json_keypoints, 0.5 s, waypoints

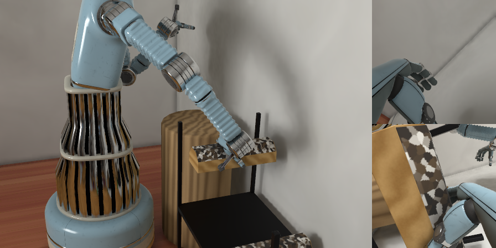R 483 -334 558, 52 22 -82, -17 97 15, 103, tips 16 26 126, 25 145 127, 7 144 128, -12 139 122, -28 139 106. L 463 366 905, 94 28 -19, 31 -95 11, 108, tips 16 -23 126, 25 -155 127, 7 -155 127, -11 -156 122, -28 -156 103. Camera -33 -1664 1254, 23 90 -38, 97 -24 1
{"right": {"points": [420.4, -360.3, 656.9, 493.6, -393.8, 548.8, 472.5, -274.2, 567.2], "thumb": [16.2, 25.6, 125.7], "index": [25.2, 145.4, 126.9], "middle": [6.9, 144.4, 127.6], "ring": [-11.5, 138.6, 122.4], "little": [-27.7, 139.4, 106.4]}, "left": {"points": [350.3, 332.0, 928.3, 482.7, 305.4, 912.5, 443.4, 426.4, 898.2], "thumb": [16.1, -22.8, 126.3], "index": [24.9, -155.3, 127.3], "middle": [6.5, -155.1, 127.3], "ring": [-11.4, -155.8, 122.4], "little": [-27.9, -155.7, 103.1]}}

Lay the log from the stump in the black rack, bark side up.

{"right": {"points": [419.8, -360.5, 651.8, 491.5, -385.3, 544.3, 471.3, -280.6, 560.8], "thumb": [15.2, 42.6, 128.7], "index": [23.9, 129.9, 129.0], "middle": [5.9, 134.4, 126.6], "ring": [-11.2, 135.1, 123.2], "little": [-27.6, 139.2, 106.5]}, "left": {"points": [350.0, 332.0, 928.3, 482.4, 305.5, 912.6, 443.1, 426.4, 898.3]}}
